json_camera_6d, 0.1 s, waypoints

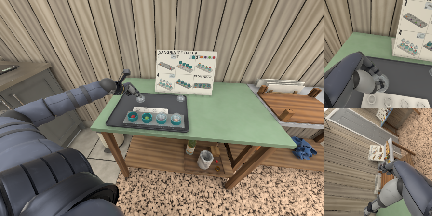R 502 0 31, 13 -70 70, 95 28 11, 96, tips 15 -12 123, 21 106 124, 4 106 125, -13 107 122, -28 104 102. L -138 -81 729, 62 45 64, 30 62 -73, 5, tips 15 -31 125, 16 -59 127, 7 -44 66, -9 -41 59, -21 -40 53. Base. Head 34 41. Camera 515, 0 -76 -65
{"right": {"position": [0.502, 0.000, 0.031], "rotation": [0.276, -0.656, -0.703, 0.952, 0.285, 0.108], "gripper": 0.096, "thumb": [0.015, -0.012, 0.123], "index": [0.021, 0.106, 0.124], "middle": [0.004, 0.106, 0.125], "ring": [-0.013, 0.107, 0.122], "little": [-0.028, 0.104, 0.102]}, "left": {"position": [-0.138, -0.081, 0.729], "rotation": [0.722, -0.646, -0.247, 0.304, 0.617, -0.726], "gripper": 0.005, "thumb": [0.015, -0.031, 0.125], "index": [0.016, -0.059, 0.127], "middle": [0.007, -0.044, 0.066], "ring": [-0.009, -0.041, 0.059], "little": [-0.021, -0.040, 0.053]}, "base": [0.000, 0.000, 0.000], "head": [0.595, 0.711]}

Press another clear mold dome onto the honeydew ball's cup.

{"right": {"position": [0.503, 0.000, 0.030], "rotation": [0.275, -0.654, -0.705, 0.953, 0.284, 0.108], "gripper": 0.096, "thumb": [0.015, -0.012, 0.123], "index": [0.021, 0.106, 0.124], "middle": [0.004, 0.106, 0.125], "ring": [-0.013, 0.107, 0.122], "little": [-0.028, 0.104, 0.102]}, "left": {"position": [-0.121, -0.054, 0.693], "rotation": [0.712, -0.663, -0.232, 0.341, 0.615, -0.711], "gripper": 0.000, "thumb": [0.016, -0.045, 0.121], "index": [0.018, -0.045, 0.122], "middle": [0.007, -0.045, 0.065], "ring": [-0.010, -0.042, 0.058], "little": [-0.021, -0.040, 0.053]}, "base": [0.000, 0.000, 0.000], "head": [0.585, 0.708]}
